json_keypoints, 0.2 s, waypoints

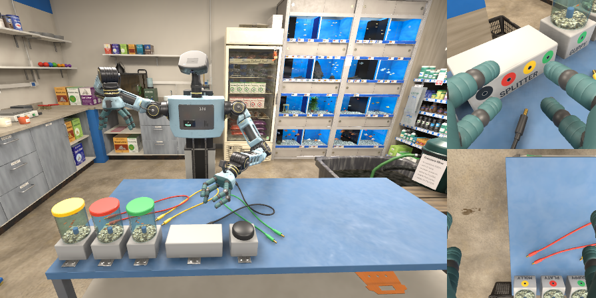R 337 -345 1165, 0 0 -100, 0 100 0, 112, tips 19 -66 131, 19 66 131, -19 66 131, -19 -66 131. L 640 83 970, 74 -56 -36, -61 -79 -3, 36, tips 19 26 131, 19 -26 131, -19 -26 131, -19 26 131. Base. Camera 1286 95 1411, -93 5 -35, 5 100 1
{"right": {"points": [336.8, -345.9, 1284.7, 336.6, -411.3, 1164.5, 336.7, -279.6, 1164.9], "thumb": [18.6, -65.9, 131.1], "index": [18.6, 65.7, 131.2], "middle": [-18.6, 65.7, 131.2], "ring": [-18.6, -65.8, 131.2]}, "left": {"points": [551.0, 150.0, 1013.4, 623.2, 60.7, 968.8, 657.3, 104.8, 970.4], "thumb": [18.6, 26.1, 131.1], "index": [18.6, -25.8, 130.8], "middle": [-18.6, -26.1, 130.9], "ring": [-18.6, 26.0, 131.1]}, "base": [0.0, 0.0, 0.000]}

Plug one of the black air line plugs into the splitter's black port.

{"right": {"points": [336.9, -346.0, 1284.7, 336.7, -411.5, 1164.6, 336.7, -279.8, 1164.8], "thumb": [18.6, -65.8, 131.2], "ring": [-18.6, -65.7, 131.2]}, "left": {"points": [573.7, 170.5, 1003.8, 624.3, 66.0, 962.6, 667.2, 101.2, 963.5], "middle": [-18.6, -26.4, 131.4], "ring": [-18.6, 25.7, 131.0]}, "base": [0.0, 0.1, 0.000]}
